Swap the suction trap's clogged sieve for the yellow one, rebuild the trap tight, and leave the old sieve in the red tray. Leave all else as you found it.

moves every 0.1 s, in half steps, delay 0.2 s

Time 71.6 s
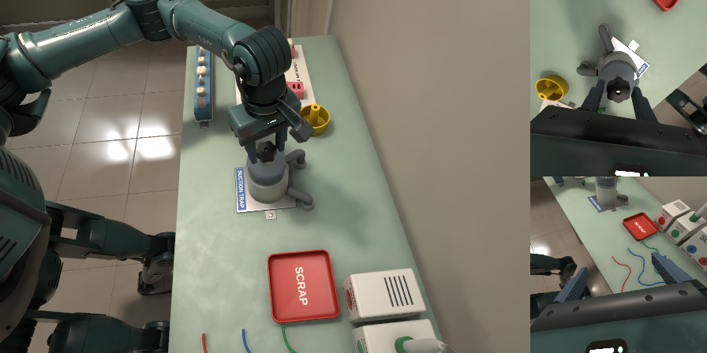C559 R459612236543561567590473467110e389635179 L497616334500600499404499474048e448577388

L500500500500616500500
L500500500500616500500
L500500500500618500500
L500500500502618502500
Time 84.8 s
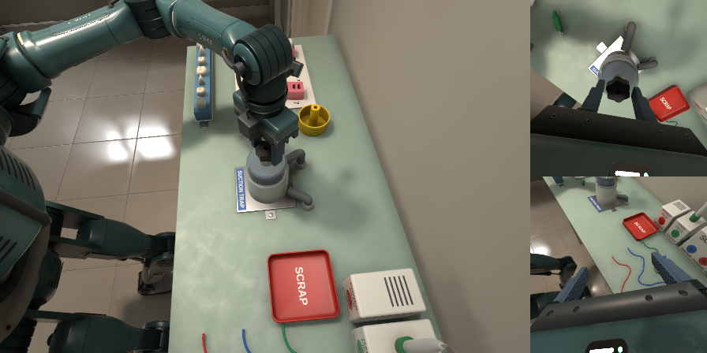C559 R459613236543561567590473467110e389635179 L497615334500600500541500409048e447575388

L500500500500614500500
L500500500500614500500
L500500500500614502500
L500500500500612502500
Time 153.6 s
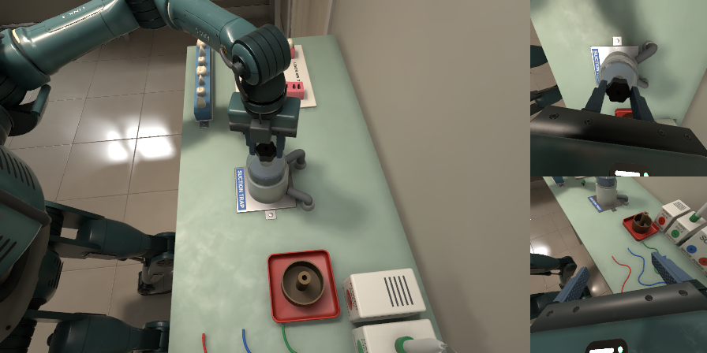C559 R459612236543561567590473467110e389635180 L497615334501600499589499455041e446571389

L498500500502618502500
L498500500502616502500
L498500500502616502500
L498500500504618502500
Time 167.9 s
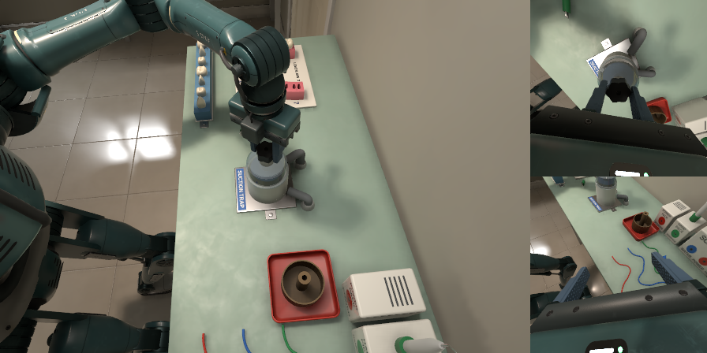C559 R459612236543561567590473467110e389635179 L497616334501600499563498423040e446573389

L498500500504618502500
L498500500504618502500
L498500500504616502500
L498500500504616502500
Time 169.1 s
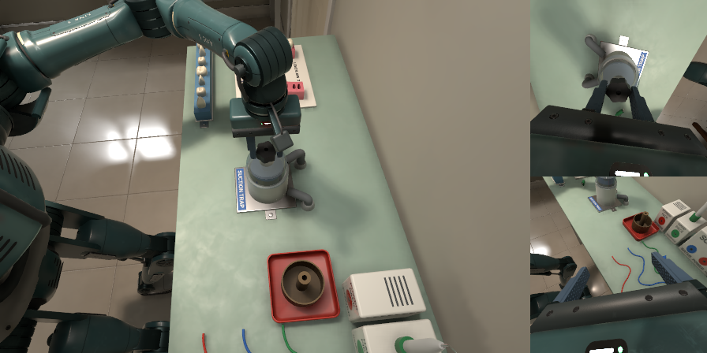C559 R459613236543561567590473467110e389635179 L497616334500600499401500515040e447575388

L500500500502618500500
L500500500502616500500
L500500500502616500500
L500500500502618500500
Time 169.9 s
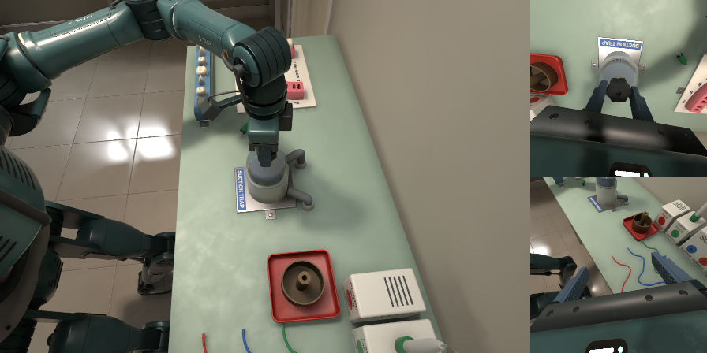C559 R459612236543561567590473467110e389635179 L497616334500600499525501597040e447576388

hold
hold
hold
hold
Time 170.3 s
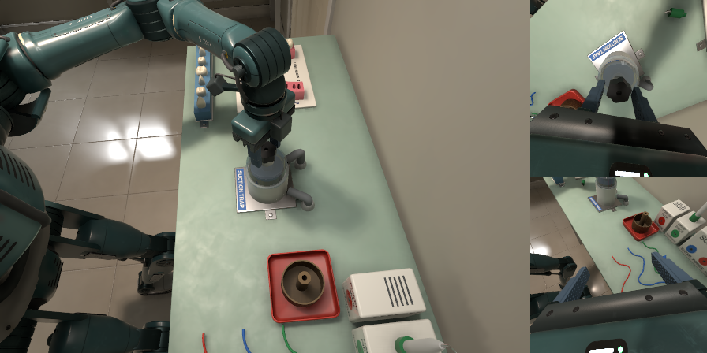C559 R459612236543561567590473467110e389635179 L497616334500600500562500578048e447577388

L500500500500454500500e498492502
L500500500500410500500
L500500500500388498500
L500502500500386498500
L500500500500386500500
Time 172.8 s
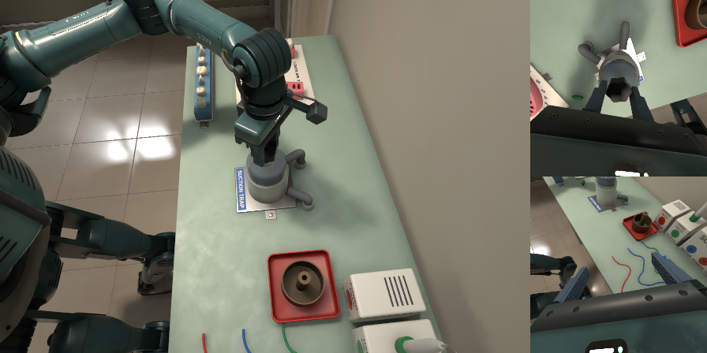C559 R459612236543561567590473467110e389635179 L497616334500600500447500415040e447574389

L500500500500584500500
L500500500500606502500
L500500500500610502500
L500500500502610502500
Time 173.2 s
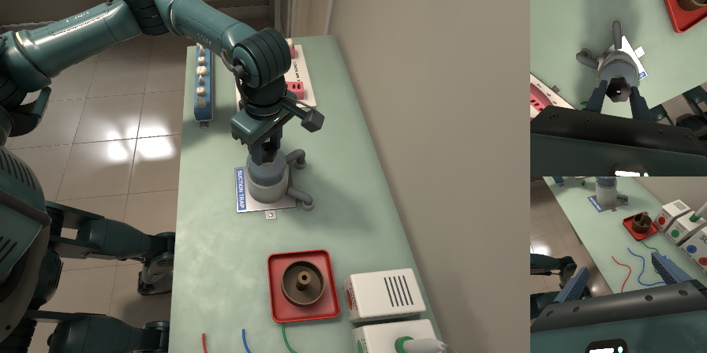C559 R459612236543561567590473467110e389635179 L497616334500600500419500442040e447574389

L500500500502610502500
L498500500502610502500
L498500500500610502500
L498500500502610502500
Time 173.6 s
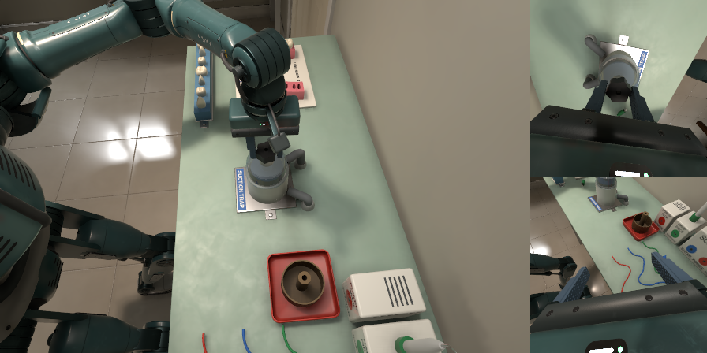C559 R459612236543561567590473467110e389635179 L497616334501600500403501526040e447575389

L498500500502612502500
L498500500502612504500
L498500500504610504500
L498500500504610502500
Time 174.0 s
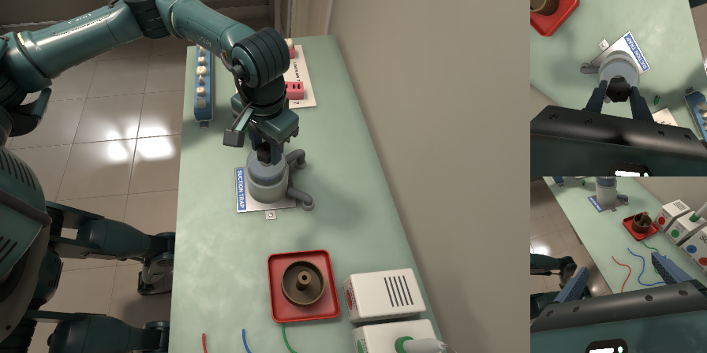C559 R459613236543561567590473467110e389635179 L497617334501600499451501587040e447576389

L498500500504608502500
L498500500504590502500
L498500500502566500500
L498500500502538500500
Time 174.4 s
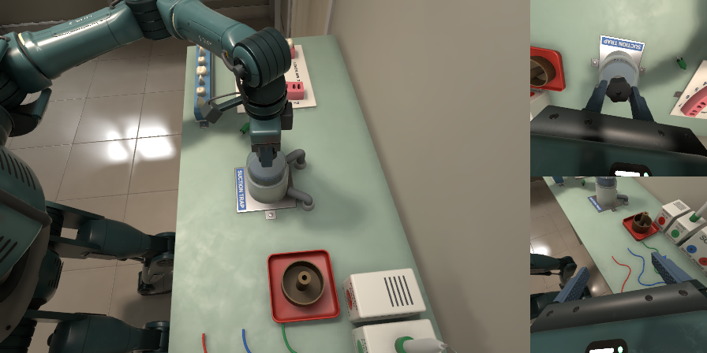C559 R459613236543561567590473467110e389635179 L497617334500600499514501599040e447576388

L500500500502518500500
L500500500
hold
L500500500500504500515
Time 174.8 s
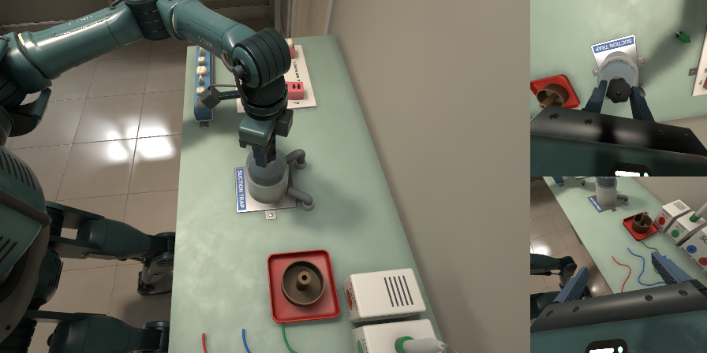C559 R459612236543561567590473467110e389635179 L497617334500600500535500594041e447576388

hold
hold
hold
L500496500502500500524
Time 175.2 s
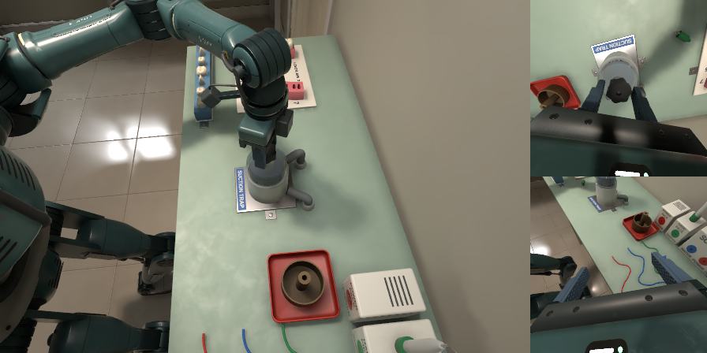C559 R459613236543561567590473467110e389635179 L497617334500600500536500593055e447576388

L500478500
L500456500500498498500
L498438500497492490500
L494432500495484482500
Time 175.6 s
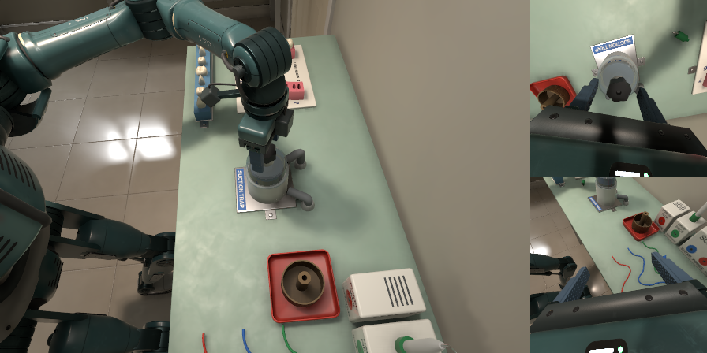C559 R459613236543561567590473467110e389635179 L497614334500600500536500593078e447574388

L480440503493478478500
L464450504493476478500e467474542
L449460507493476478500e461480550
L443466507493478478500
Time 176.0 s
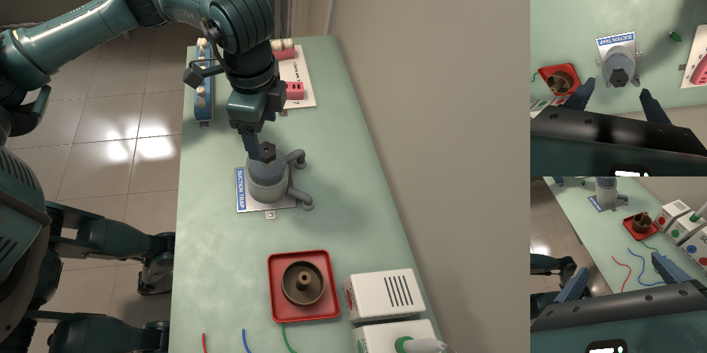C559 R459613236543561567590473467110e389635179 L494601335513599498525499597080e443569394

L449476507493482482500
L464482506495486488500
L482490503496492494500
hold
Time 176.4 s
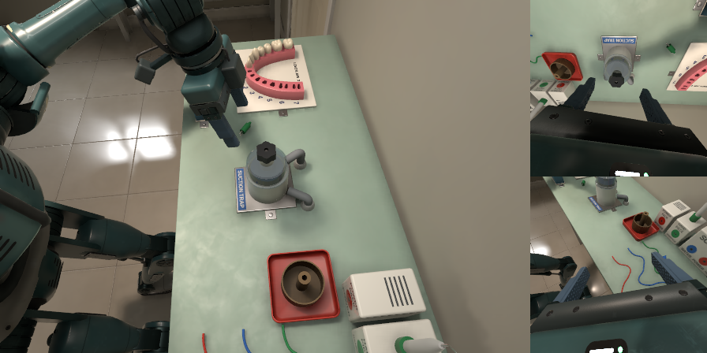C559 R459612236543561567590473467110e389635180 L483594336529596496509501600080e436567402

L500500500
hold
hold
hold
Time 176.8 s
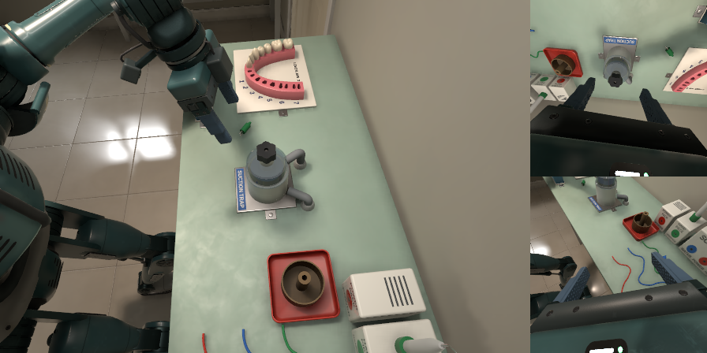C559 R459613236543561567590473467110e389635180 L482594336530595496508502600080e435567402

hold
hold
hold
hold
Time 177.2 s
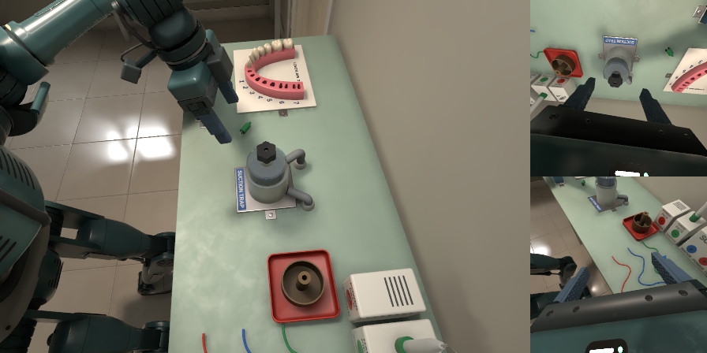C559 R459612236543561567590473467110e389635180 L482594336529595496508502600080e435567402

hold
hold
hold
hold
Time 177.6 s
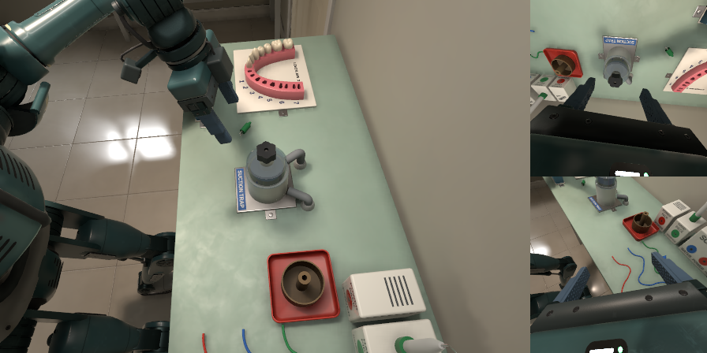C559 R459612236543561567590473467110e389635180 L482594336529596496508502600080e435567402

done
